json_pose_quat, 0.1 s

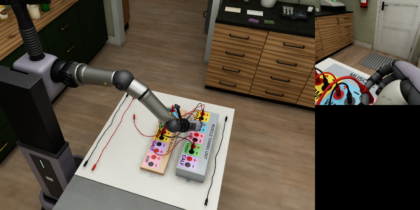R 193 -743 161, 70 13 -70, 18 -98 0, 1, tips 12 29 90, 15 47 92, 6 38 53, -8 37 47. Base. Camera -745 -886 1185, 68 25 -69, 35 -94 1
{"arm": {"position": [0.193, -0.743, 0.161], "rotation": [0.037, -0.919, -0.082, -0.385], "gripper": 0.001, "thumb": [0.012, 0.029, 0.090], "index": [0.015, 0.047, 0.092], "middle": [0.006, 0.038, 0.053], "ring": [-0.008, 0.037, 0.047]}, "base": [0.000, 0.000, 0.000]}

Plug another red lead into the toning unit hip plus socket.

{"arm": {"position": [0.200, -0.761, 0.129], "rotation": [0.035, -0.910, -0.083, -0.406], "gripper": 0.000, "thumb": [0.018, 0.050, 0.077], "index": [0.021, 0.026, 0.074]}}
